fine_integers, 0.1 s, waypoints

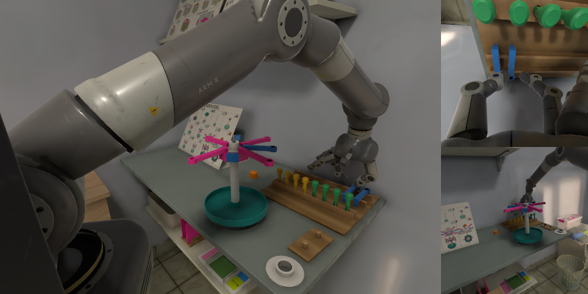R 447 -682 83, 25 -18 -95, 81 57 11, 20, tips 0 -23 176, 30 124 157, 0 20 178, -30 125 157. Base. Camera -177 -198 444, 94 -9 -33, -11 -99 -4
44676,-68230,8281,13249,25016,-589,1970,0,-2257,17616,3034,12428,15717,0,2044,17755,-3034,12456,15678,0,0,0

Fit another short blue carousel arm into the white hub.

44667,-68225,8301,13264,24975,-612,1888,0,-2252,17624,3034,12421,15721,0,1957,17749,-3034,12464,15670,32,-2,-9
